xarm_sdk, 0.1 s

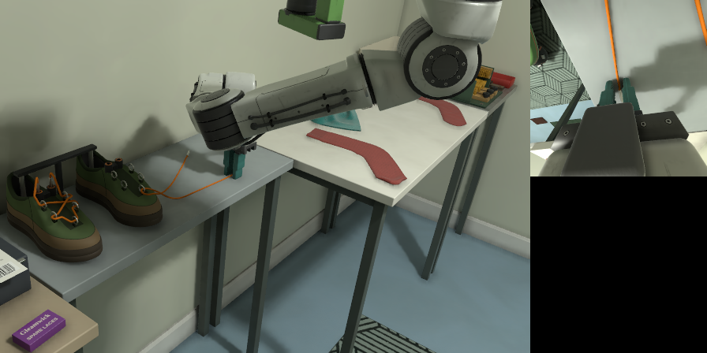R 827 37 12, 0 0 -100, 94 33 0, 18. Camera -203 718 664, 70 -54 -47, -56 -82 10
arm.set_servo_cartesian([826.6, 37.0, 12.1, 179.8, 0.0, 109.5])
arm.set_gripper_position(159)

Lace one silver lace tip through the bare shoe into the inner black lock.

arm.set_servo_cartesian([826.7, 37.1, 12.0, 179.8, 0.1, 109.5])
arm.set_gripper_position(0)
